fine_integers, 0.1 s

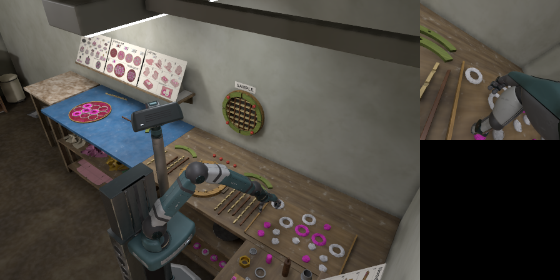R 345 555 91, -1 -1 -100, 48 88 -1, 81, tips 15 -1 124, 24 95 125, 7 95 126. Base. Camera 858 -508 1393, -53 61 -59, 75 66 -1
34459,55457,9068,-7795,-30391,102,8061,1514,-97,12441,2420,9462,12512,676,9466,12565,0,0,0

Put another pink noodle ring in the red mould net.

40194,56219,8647,-8864,-30147,-10,8041,1453,-147,12436,2421,9441,12515,680,9468,12566,24,0,0
